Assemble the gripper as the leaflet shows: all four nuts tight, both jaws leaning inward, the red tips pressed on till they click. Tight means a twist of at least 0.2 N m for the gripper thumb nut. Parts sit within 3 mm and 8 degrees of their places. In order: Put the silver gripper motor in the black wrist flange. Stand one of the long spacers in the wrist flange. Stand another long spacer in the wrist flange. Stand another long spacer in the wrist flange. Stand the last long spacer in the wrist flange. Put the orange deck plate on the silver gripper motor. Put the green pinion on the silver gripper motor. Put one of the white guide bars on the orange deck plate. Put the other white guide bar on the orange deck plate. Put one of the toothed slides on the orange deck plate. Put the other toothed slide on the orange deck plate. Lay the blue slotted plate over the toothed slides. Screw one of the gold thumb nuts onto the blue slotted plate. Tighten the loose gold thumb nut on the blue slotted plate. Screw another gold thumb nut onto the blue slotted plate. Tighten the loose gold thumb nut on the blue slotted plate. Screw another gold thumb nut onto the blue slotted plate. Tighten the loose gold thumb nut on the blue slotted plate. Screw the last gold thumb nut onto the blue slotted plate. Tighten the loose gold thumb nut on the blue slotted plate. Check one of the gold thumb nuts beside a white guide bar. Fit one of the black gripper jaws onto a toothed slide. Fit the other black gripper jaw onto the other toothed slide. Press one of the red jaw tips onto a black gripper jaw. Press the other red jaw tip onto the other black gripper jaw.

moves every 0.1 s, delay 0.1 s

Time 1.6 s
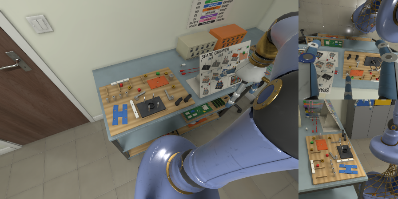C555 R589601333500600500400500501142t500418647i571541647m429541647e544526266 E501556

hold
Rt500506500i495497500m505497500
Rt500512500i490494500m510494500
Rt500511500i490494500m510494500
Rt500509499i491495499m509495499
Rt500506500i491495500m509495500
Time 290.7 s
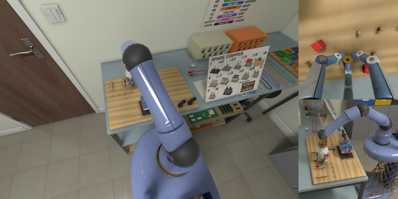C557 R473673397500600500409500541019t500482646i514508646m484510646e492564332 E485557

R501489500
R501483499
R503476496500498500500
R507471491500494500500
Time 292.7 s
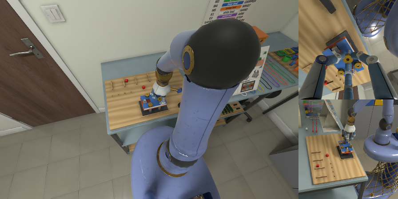C557 R517647347499600500430500429019t500482646i514508646m484509646e526527288 E485557

R501500498
hold
hold
hold
R500503499499500499500
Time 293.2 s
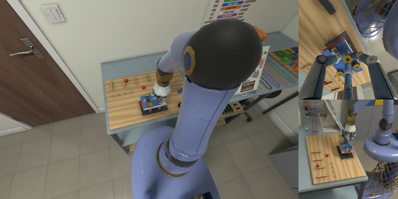C557 R517647346500600500430500428019t500482646i514508646m484509646e527527288 E485557

R500506499499500498500
R500507499
R500507499
R500507500
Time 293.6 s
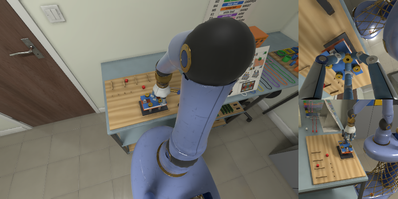C557 R517650346501600499430500428019t500482646i514508646m484509646e526528291 E485557

R500506501
R500506500
R500505500
hold
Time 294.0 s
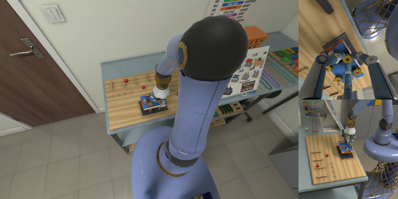C557 R517652346501600499430500428019t500482646i514508646m484509646e525528293 E485557

hold
R500501500500515500500t500514493m516489490
R500501500500531501500
R500501501500543501500
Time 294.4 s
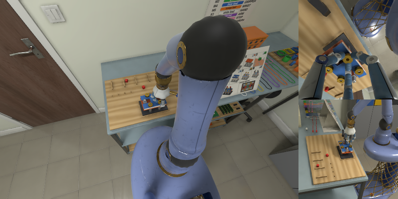C557 R517652346501600499416500445019t500482646i514507646m484509646e525528293 E485557

R500500501500553500500i484492490
R500500501500558500500
R500500501500559500500
R500500500500558500500
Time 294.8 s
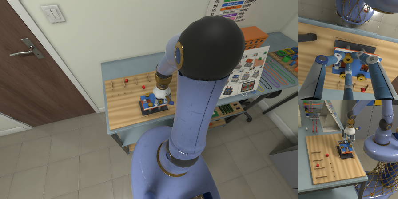C557 R517652346500600499403500526019t500482646i515507646m485510646e524528293 E485557

R500500500500557500500e493500499
R501500500500557499500
R501500500500558499500
R501500500500558500500i482492491m515487491
